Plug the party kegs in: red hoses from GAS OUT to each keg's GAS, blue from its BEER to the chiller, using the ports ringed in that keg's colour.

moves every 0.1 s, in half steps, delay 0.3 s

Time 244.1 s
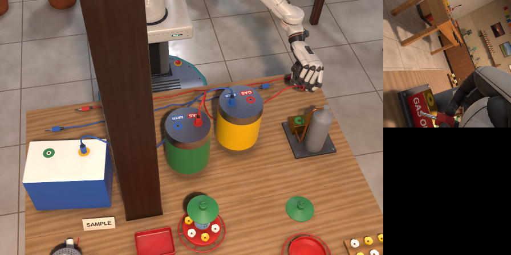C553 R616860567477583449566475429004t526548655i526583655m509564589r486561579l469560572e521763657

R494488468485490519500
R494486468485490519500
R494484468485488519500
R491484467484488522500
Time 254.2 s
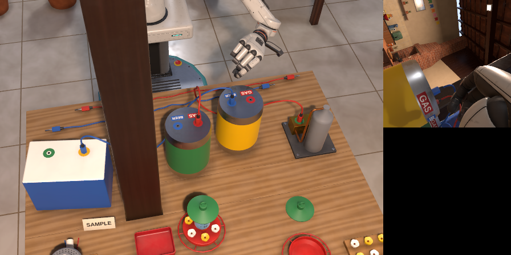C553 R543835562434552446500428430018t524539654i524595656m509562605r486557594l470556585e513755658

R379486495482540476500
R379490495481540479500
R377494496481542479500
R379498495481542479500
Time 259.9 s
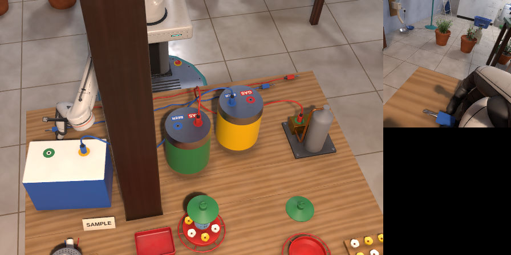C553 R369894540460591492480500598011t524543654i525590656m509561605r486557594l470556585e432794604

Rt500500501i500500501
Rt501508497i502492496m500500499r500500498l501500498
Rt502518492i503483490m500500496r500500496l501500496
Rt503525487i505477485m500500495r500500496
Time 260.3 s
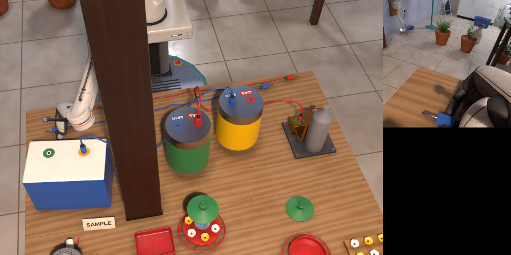C553 R369894540460591492480500598007t524545654i525585657m509561605r486557594l470556585e432794604

Rt503520491i504482490m500500495r500500496l501501496
Rt502517493i503485494m500500495r500500496l501501496
Rt502513495i502490497m500500496r500500496
Rt502511495i500491497m500500496r500501496l500501497
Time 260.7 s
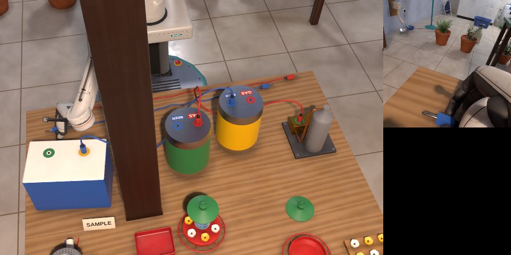C553 R369894540460591492480500598004t524547654i526582655m509562601r486557590l470556581e432794604

Rt503514494i501488495m500500496r499501496l500501497
R501496502t503518491i502484492m500500496r499501496l500501497
R505482503t503521490i502482490m500501496r499501496l500501497
R509466503497502499500i502483491m500501497l500501497
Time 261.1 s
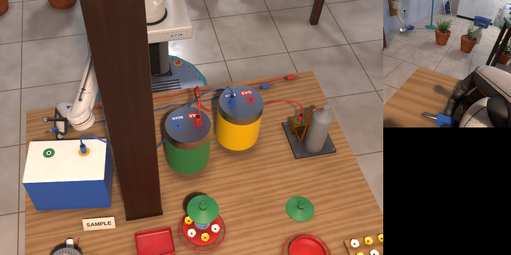C553 R369894540460591492480500598004t524547654i527582656m509562595r487557586l470557577e432794604

R511456501494506496500t503516493i503487494m500501497r500502497
R511454501493510492500t503515493i502488494m500502498l500501498
R510456499487514487500t503513494i502490496r500502499l500501499
R511458496484520482500t502512494i501491496r499502499
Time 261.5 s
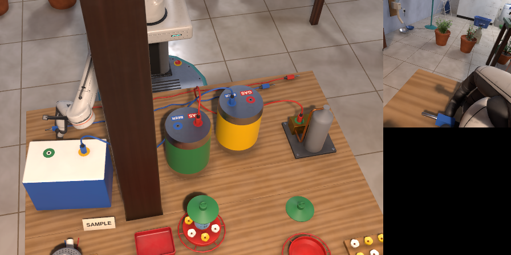C553 R370890540461592492480501598004t524547654i526582655m509562590r486558581l469559573e432791605

R510462492481522481500t502513494i502490495
R508464487481520479500t502516492i502487493
R507466483478522478500t503519491i503484492r500501500l501499501
R506466479476522478500t503521490i503482491
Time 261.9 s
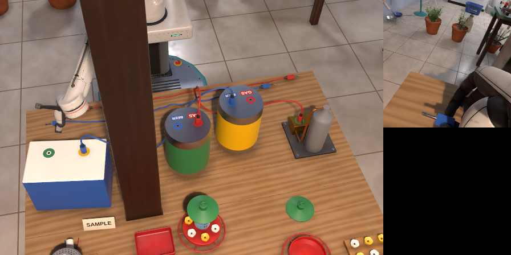C553 R373881539468594487492511599006t525546654i526582656m509564588r486560579l469560571e430784608

R507464477476520476500t504523488i504480489m500500501
R507462477476520476500t504526486i505478487
R507460475476520478500
R508460472476520478500
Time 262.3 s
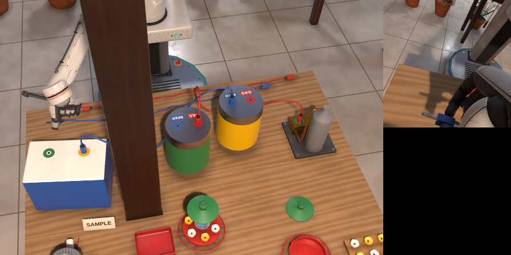C553 R376874535480595476511526596005t524547654i526582656m509564588r486561579l469559572e426781611

R508460472476520478500
R506458473476518478500
R507456475479518480500
R507456475479518480500
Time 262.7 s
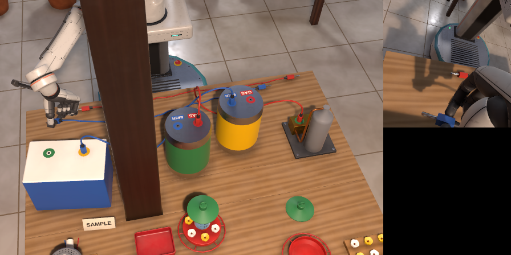C553 R378866528490592462531539587005t524547654i526582656m509564589r486561579l469559572e422778614

R509458476479516480500
R508462479481516481500
R507462477481516481500
R507462477481516481500
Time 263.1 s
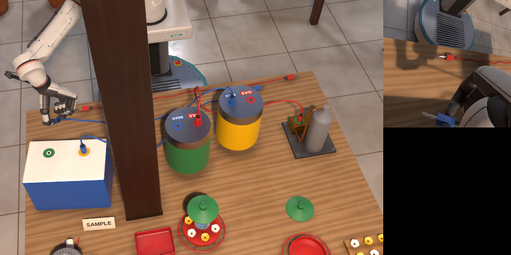C553 R380857520498586449550545574005t524547654i526582656m509564589r486561579l469559572e418776617

R508464479483516480500
R508468479484514482500
R505470477484514482500
R505470475481514481500
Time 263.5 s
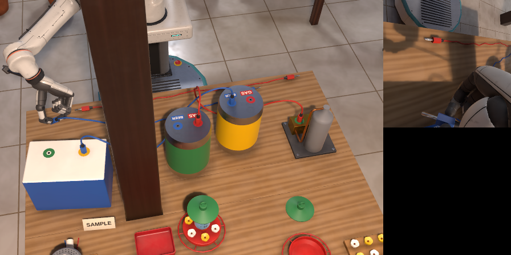C553 R382848514502579438565546561005t524547654i526582656m509564589r486561579l469559572e415774620

R504470473481514481500
R502470474484516482500
R501470472484516482500
R502468468482516483500
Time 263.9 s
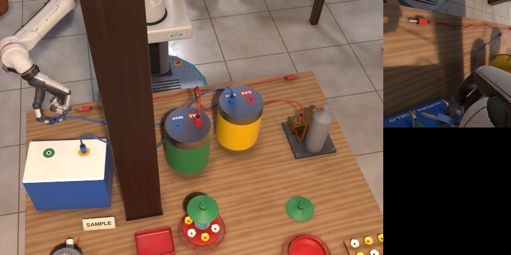C553 R383840507506569428579541546005t524547654i526582656m509564589r486561579l469559572e413773622

R502468466482516483500i505479488
R503466463481516481500
R502466460481518481500
R502466460483518480500
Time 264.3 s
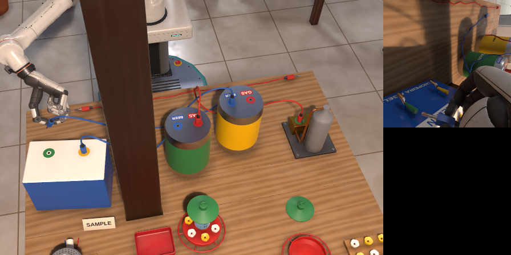C553 R384834500505561421588535533005t524547654i526582656m509564589r486561579l469559572e412773623

R503464457483518480500
R501466458483520480500
R502468460485520480500
R503474463486518482500
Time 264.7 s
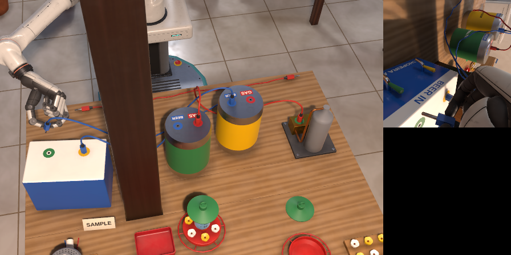C553 R384826491503551414595524517005t524547654i526582656m509564589r486561579l469559572e411774623

R502484468488514483500
R502494474491512486500
R500506481492510490500
R501514489493508492500
